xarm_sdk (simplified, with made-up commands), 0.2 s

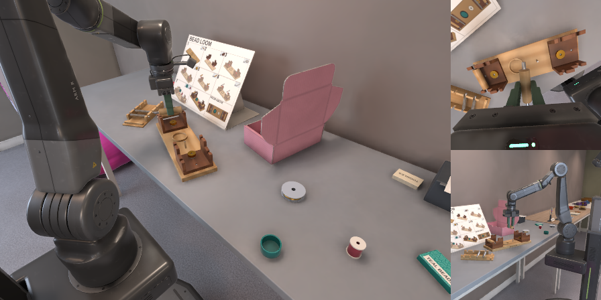R 419 210 152, 0 1 -100, -52 -85 -1, 20. Base. Camera 54 -440 514, 55 59 -59, 72 -70 -3
arm.set_servo_cartesian([419.4, 210.0, 152.1, -179.5, 0.0, -31.5])
arm.set_gripper_position(154)
base.move(0.0, 0.0, 0.0)

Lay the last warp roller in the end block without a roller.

arm.set_servo_cartesian([406.4, 148.9, 157.2, -180.0, -0.2, -26.7])
arm.set_gripper_position(109)
base.move(0.0, 0.1, 0.0)
